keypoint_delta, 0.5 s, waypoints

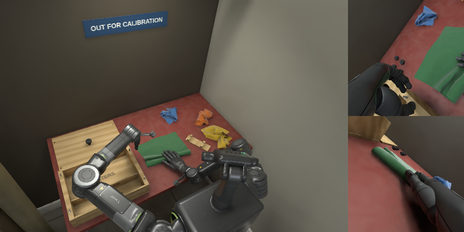R 84 1215 788, -27 90 34, -54 -44 72, 30, tips 55 103 75, 27 144 96, 4 153 102, -17 144 97, -40 124 83. L -122 1003 783, 1 100 -8, 8 -8 -99, 24, tips 15 -27 124, 24 -67 125, 7 -67 125, -10 -40 66, -21 -39 59. Base. Camera 2026, 6 69 72, 100 -9 0

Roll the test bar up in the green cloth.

R497503506501503496496499502t500500499i500499500r500500500l500499501 L500500500500500504501500495t500500500i500500500m500499500r500500499l500500500 B500500500
